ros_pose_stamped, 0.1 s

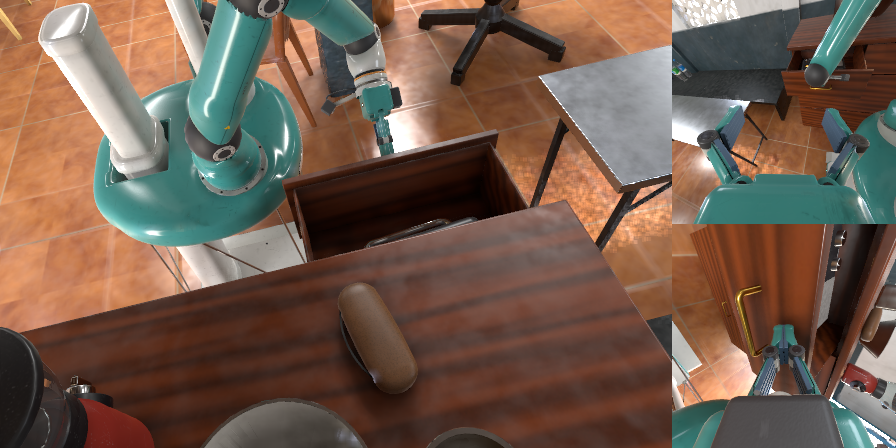R 381 -313 133, 0 -76 -65, 1 -65 76, 0. L 396 91 393, 33 -90 -29, -93 -26 -25, 96. Camera 225 -940 815, 3 59 -80, 97 -21 -12
right_pose: {position: {x: 0.3808, y: -0.3130, z: 0.1326}, orientation: {x: 0.908, y: 0.003, z: -0.004, w: 0.420}}
right_gripper: {position: 0.0000}
left_pose: {position: {x: 0.3964, y: 0.0909, z: 0.3929}, orientation: {x: 0.593, y: -0.543, z: 0.527, w: 0.275}}
left_gripper: {position: 0.0960}

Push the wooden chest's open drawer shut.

right_pose: {position: {x: 0.3811, y: -0.3522, z: 0.1325}, orientation: {x: 0.907, y: 0.004, z: -0.003, w: 0.422}}
left_pose: {position: {x: 0.3963, y: 0.0905, z: 0.3930}, orientation: {x: 0.593, y: -0.543, z: 0.527, w: 0.274}}
